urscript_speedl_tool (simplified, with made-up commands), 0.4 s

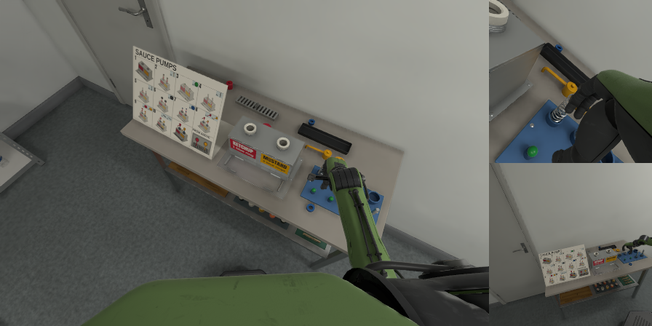R 285 747 370, 0 100 1, 35 -1 94, 54, tips 15 12 124, 23 81 125, 6 81 125, -10 40 66. Base. Camera 865, 0 87 50, 100 0 0

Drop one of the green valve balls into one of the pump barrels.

speedl(in_tool([-0.115, -0.057, 0.083, 0.02, -0.01, 0.15]), a=5)
rq_move(112)
set_thumb([0.000, 0.000, 0.000])
set_index([0.000, 0.000, 0.000])
set_middle([0.000, 0.000, 0.000])
set_ring([0.000, 0.000, 0.000])
set_base([0.000, 0.000, 0.000])
